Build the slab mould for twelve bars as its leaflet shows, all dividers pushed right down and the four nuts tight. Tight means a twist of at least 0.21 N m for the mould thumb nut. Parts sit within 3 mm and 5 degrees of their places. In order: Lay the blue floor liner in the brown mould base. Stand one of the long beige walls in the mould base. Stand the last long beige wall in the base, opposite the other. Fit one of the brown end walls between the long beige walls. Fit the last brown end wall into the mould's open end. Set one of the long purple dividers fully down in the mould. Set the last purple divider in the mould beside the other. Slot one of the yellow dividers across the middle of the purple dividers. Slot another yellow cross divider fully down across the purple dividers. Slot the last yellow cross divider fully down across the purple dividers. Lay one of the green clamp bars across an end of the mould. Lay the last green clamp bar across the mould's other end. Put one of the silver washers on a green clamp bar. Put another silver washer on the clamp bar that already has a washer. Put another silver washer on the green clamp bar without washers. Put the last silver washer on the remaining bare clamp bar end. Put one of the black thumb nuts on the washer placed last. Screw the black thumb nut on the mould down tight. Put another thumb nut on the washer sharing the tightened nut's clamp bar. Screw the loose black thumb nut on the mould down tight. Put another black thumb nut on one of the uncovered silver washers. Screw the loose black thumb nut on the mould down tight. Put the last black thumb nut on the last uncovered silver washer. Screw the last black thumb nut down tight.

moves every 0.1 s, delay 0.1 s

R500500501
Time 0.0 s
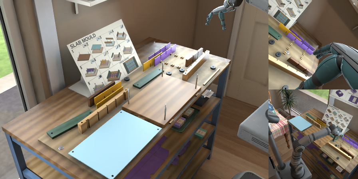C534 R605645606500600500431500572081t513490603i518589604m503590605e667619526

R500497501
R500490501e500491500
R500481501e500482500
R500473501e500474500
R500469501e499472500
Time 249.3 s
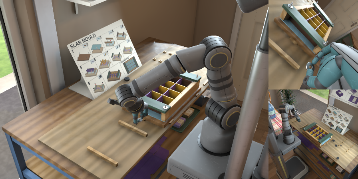C534 R510689477499600501564500577008t514524590i515553592m505538554e566606457

R546497556501519501500
R546498557501519501500
R546498557501519500500
R545498557501519500500
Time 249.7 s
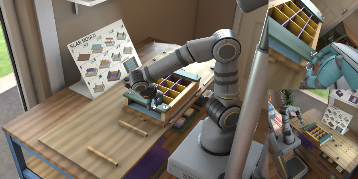C534 R525688495497600502579501561008t514524590i515553592m505538554e575604464

R545498557501519500500
R545498557502518500500
R546498557502519500500
R546497556502519500500
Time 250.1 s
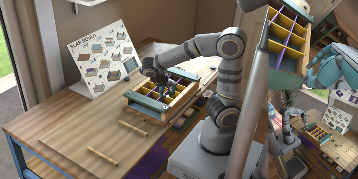C534 R541688514498600503590501543008t514524590i515553592m505538554e580604467

R546497557502519500500
R545497557502518500500
R545498558502518500500
R545498558502518500500e461506509
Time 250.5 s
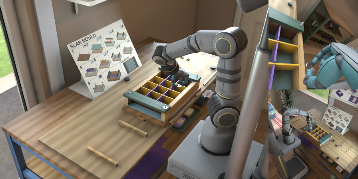C534 R554687530498600505597501525008t514524590i515553592m505538554e578604468

R545497558502519500500
R544497557502518499500
R541497553502517499500
R536498547502515499500
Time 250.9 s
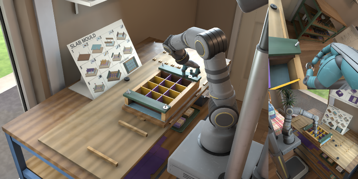C534 R571686551499600506600501500008t514524590i515553592m505538554e560609475

R528499536502511500500
R519499525502507500500
R510500514
hold
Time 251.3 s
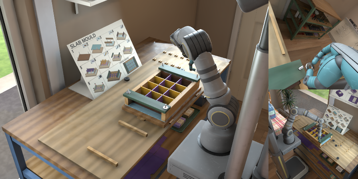C534 R579686560500600507599501490008t514524590i515553592m505538554e555613483

hold
hold
hold
R501504501502501499500
R502509501504501499500
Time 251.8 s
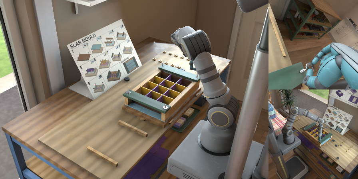C534 R579686561500600508599500490008t514524590i515553592m505538554e555614483

R501512501
R500512500
R500509500
R500507500
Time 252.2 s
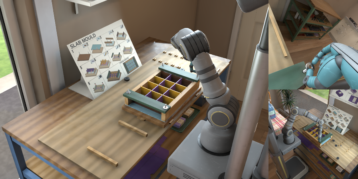C534 R579690561501599511599500489008t514524590i515553592m505538554e553614483

R500505501
R500504501
R500504501
R500503500
